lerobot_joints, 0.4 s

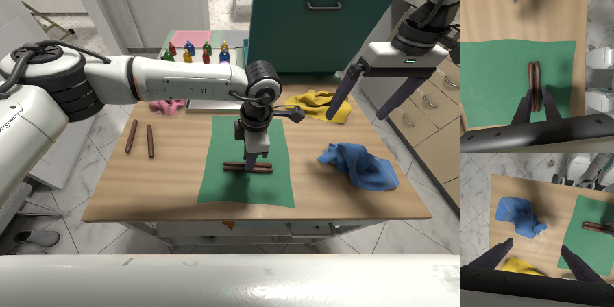R joints 98 57 -88 91 -85 99 -145, 490 -338 996, 0 0 -100, 0 100 0, 128. L joints 89 3 -97 86 -91 83 -3, 417 -55 874, 0 0 -100, -100 -7 0, 26. Torso joints 353. Base. Head 0 55. Camera 142 0 1311, 57 0 -82, 0 -100 0
{"right_j1.pos": 98.2, "right_j2.pos": 56.6, "right_j3.pos": -87.6, "right_j4.pos": 90.6, "right_j5.pos": -85.3, "right_j6.pos": 99.2, "right_j7.pos": -145.4, "right_grip.pos": 100, "left_j1.pos": 88.8, "left_j2.pos": 3.2, "left_j3.pos": -96.7, "left_j4.pos": 86.3, "left_j5.pos": -91.1, "left_j6.pos": 83.0, "left_j7.pos": -3.0, "left_grip.pos": 20, "t1.pos": 353.0, "forward.pos": 0.0, "left.pos": 0.0, "turn_left.pos": 0.0, "pan.pos": -0.1, "tilt.pos": 55.1}

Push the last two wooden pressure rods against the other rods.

{"right_j1.pos": 98.2, "right_j2.pos": 56.6, "right_j3.pos": -87.6, "right_j4.pos": 90.6, "right_j5.pos": -85.3, "right_j6.pos": 99.2, "right_j7.pos": -145.4, "right_grip.pos": 100, "left_j1.pos": 89.0, "left_j2.pos": 11.4, "left_j3.pos": -96.8, "left_j4.pos": 90.4, "left_j5.pos": -91.1, "left_j6.pos": 82.9, "left_j7.pos": 7.0, "left_grip.pos": 43, "t1.pos": 353.0, "forward.pos": 0.2, "left.pos": 0.0, "turn_left.pos": 0.0, "pan.pos": -0.1, "tilt.pos": 55.1}
